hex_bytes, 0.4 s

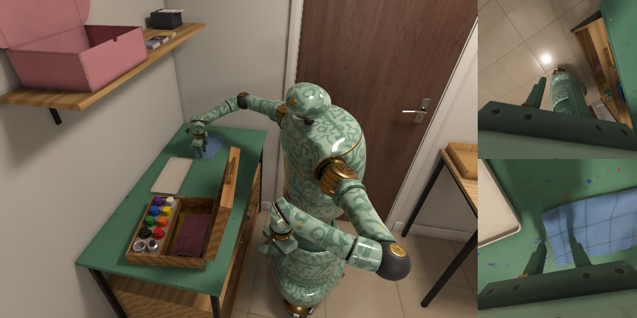R -234 942 1320, 4 100 8, 29 -9 95, 43. L 109 803 533, 0 100 0, -56 0 83, 41. Base. Camera 1750, -1 60 80, 100 2 0

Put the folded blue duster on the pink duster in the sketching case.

7FF7F786E8008008009C78008008008008008009F9800800800
